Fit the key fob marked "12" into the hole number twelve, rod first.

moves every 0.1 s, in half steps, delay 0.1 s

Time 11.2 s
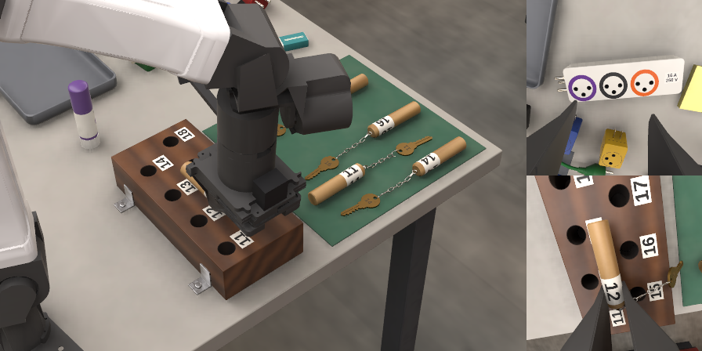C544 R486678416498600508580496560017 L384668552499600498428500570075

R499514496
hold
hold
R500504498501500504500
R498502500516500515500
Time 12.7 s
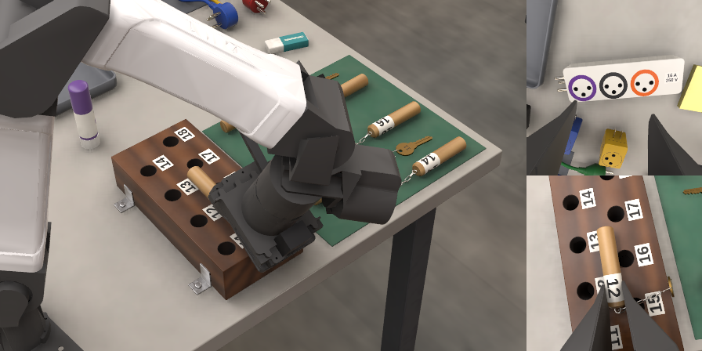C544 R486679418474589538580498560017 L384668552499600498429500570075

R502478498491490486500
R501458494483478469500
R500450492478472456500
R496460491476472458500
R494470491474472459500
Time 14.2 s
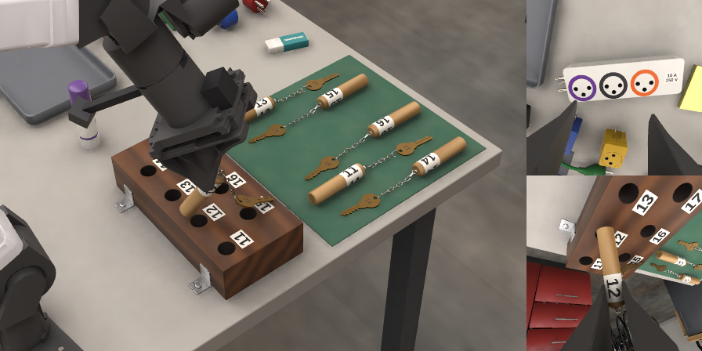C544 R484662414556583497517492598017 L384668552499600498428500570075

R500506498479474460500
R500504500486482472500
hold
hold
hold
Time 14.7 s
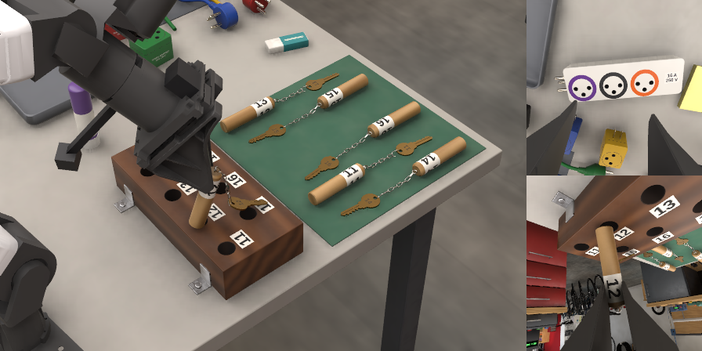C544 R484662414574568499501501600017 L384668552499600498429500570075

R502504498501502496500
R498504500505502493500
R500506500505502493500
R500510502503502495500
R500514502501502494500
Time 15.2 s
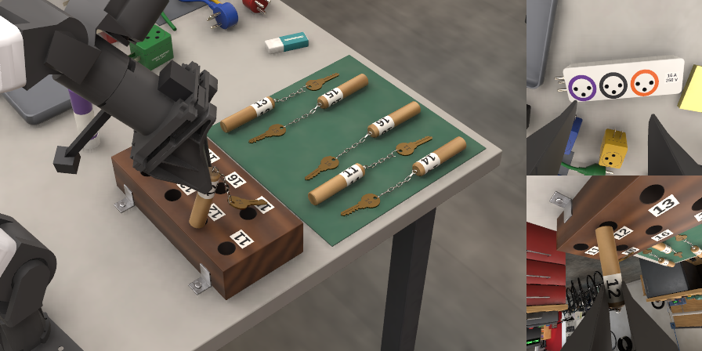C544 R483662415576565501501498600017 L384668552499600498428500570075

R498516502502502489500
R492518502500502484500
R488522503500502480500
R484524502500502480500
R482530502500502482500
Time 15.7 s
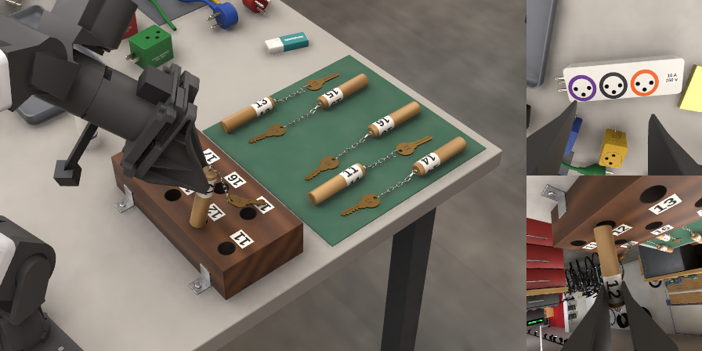C544 R482661415585552500502497600017 L384668552499600498428500570075

R484538500499500486500
R485546499498498492500
R486556501
R484566500
R485562497
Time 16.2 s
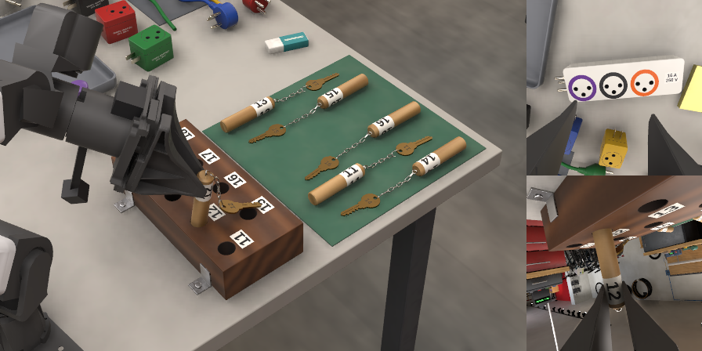C544 R481664415592538498505492600017 L384668552499600498428500570075

R485566495
hold
R485566495
hold
hold
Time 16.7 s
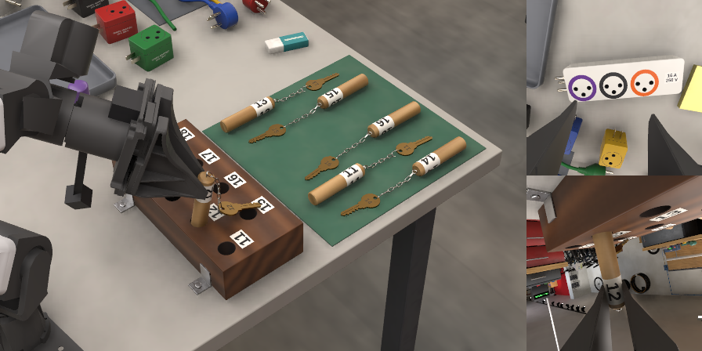C544 R481665415594535498505492600017 L384668552499600498428500570075

R479544498494494518500
R478524501495492515500
R476512501
R478506501493490514500
R480512502
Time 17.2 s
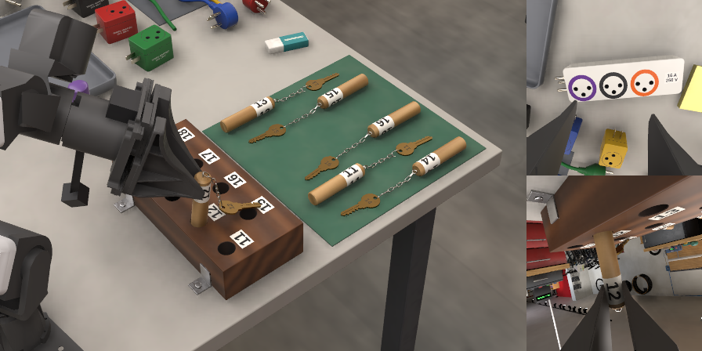C544 R480664415593536498505491599017 L384668552499600498428500570075

R486520501
R488520501
R488522501
hold
hold
R484520502494494510507
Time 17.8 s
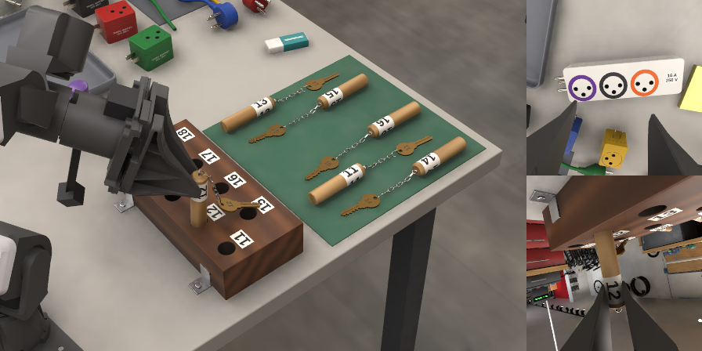C544 R479664416593537499504492600017 L384668552499600498428500570075

R482518500
hold
R490514500497494507507
R492520500
R494526499
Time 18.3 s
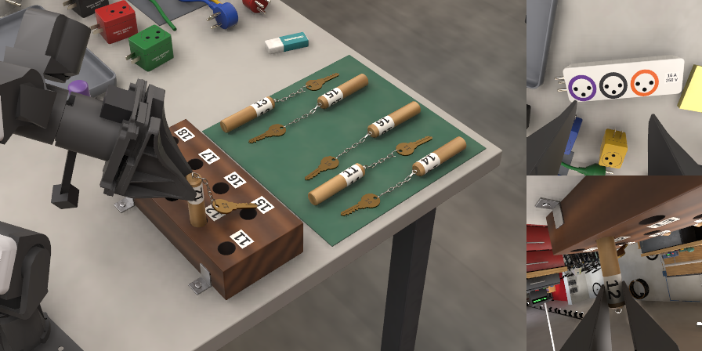C544 R478665416592538500503492600017 L384668552499600498428500570075

R496530499
R496530501
R498530500
R500526500
R500524500
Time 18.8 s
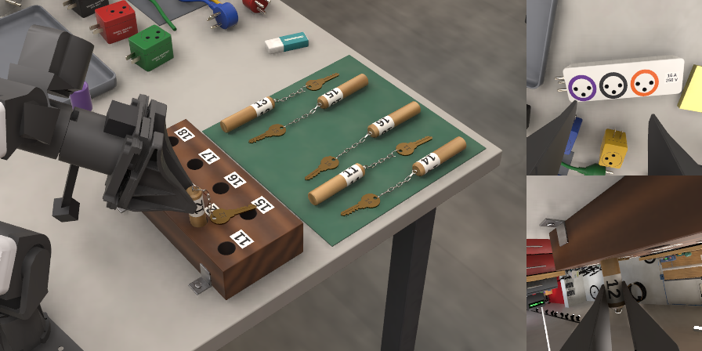C544 R478670415592539501502493600017 L384668552499600498428500570075

R498518500
R498512500
R498512498498500502500
hold
hold
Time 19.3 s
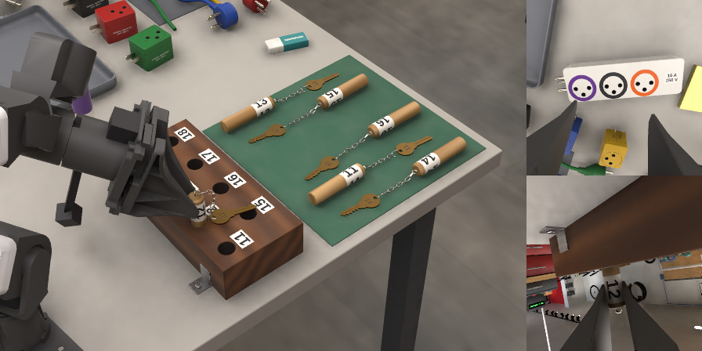C544 R478672416592539501502494600017 L384668552499600498428500570075

R498510498498500502524
hold
hold
hold
R496506499499498504504
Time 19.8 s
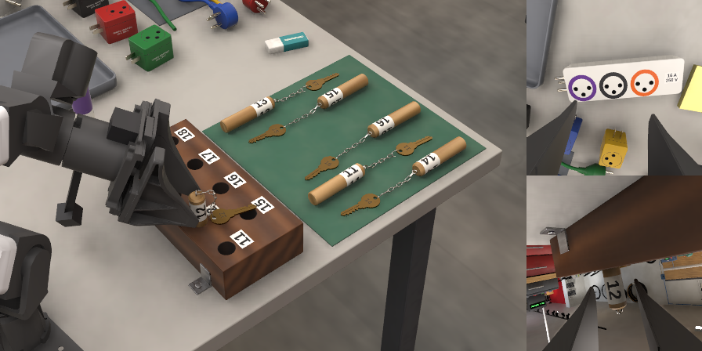C544 R478672416592539501502494600041 L384668552499600498428500570075

R492494500499498506500
R486478501498498509504
R480456500501500512500
R476446501500500518503
R473440498499500523500
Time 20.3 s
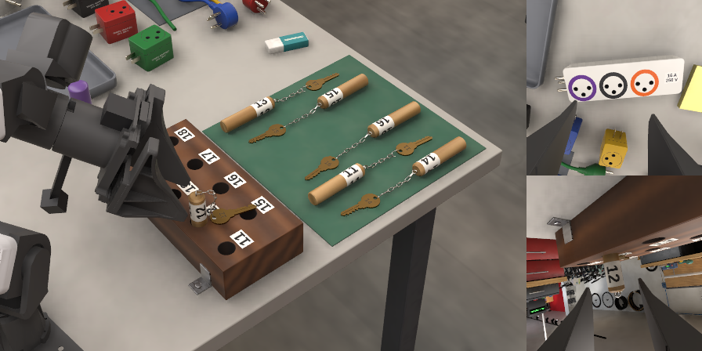C544 R475667416589546501502494600052 L384668552499600498429500570075

R470442496499500525500
R478462495498500517500
R489486496498500509500
hold
hold
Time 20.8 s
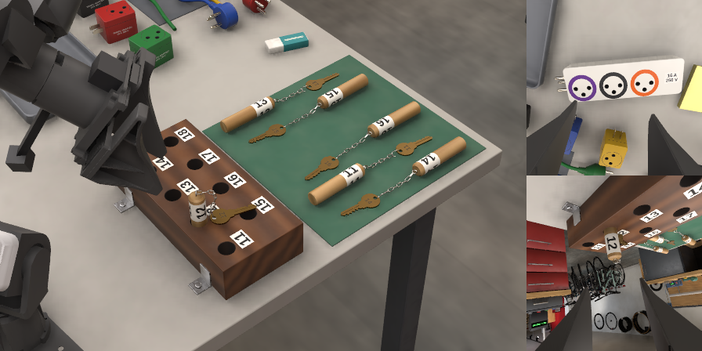C544 R470658415581558501502495600052 L384668552499600498428500570075

hold
R500498500
hold
hold
hold
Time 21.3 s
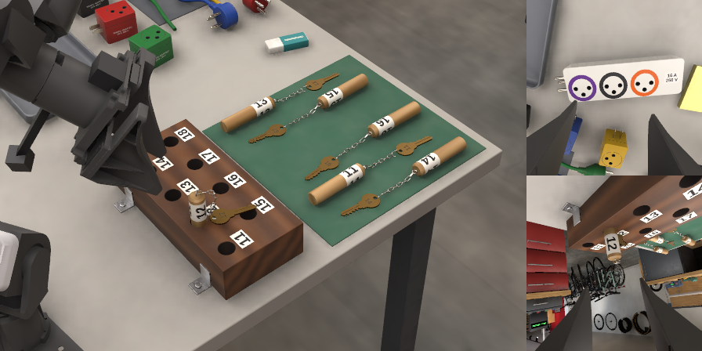C544 R470658415581558501502495600052 L384668552499600498428500570075

hold
hold
hold
hold
hold
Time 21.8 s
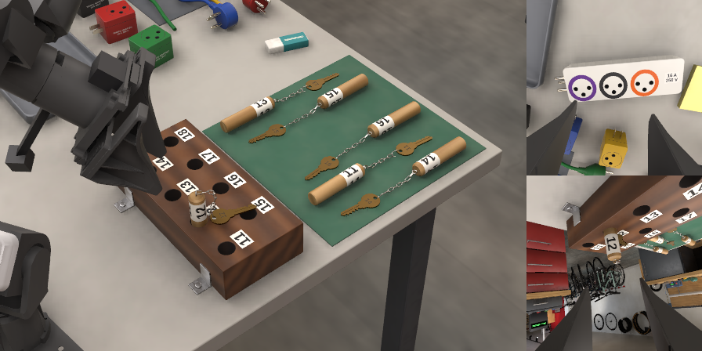C544 R470658415581558501502495600052 L384668552499600498428500570075

done
